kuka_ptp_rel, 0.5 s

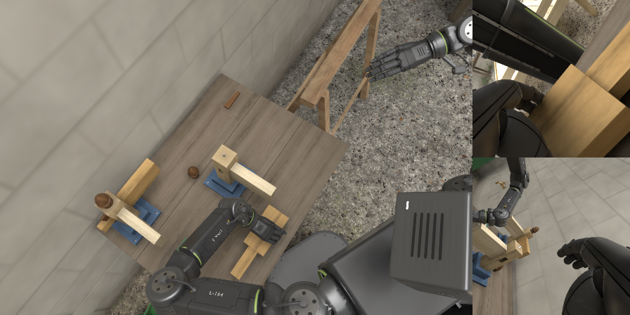R joints 45 89 -30 108 147 -64 -81, 433 -290 406, 37 41 -83, -2 90 43, 81, tips 12 -22 96, 17 101 97, 3 100 99, -11 101 95, -24 98 78. L joints 65 55 -104 113 -75 62 60, 292 154 41, 8 -25 -97, 95 32 -1, 81, tips 11 8 104, 17 -87 103, -1 -84 110, -19 -82 102, -27 -95 81. Torso joints 760. Base. Camera 169 267 1147, 34 -14 -93, -51 -86 -6

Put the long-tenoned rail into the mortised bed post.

R: PTP_REL {A1 0.01, A2 -0.15, A3 -0.01, A4 -0.08, A5 -0.14, A6 -0.03, A7 0.06}
L: PTP_REL {A1 8.28, A2 -9.85, A3 2.41, A4 10.46, A5 -3.77, A6 -1.62, A7 23.08}
L: GRIP(66.2)
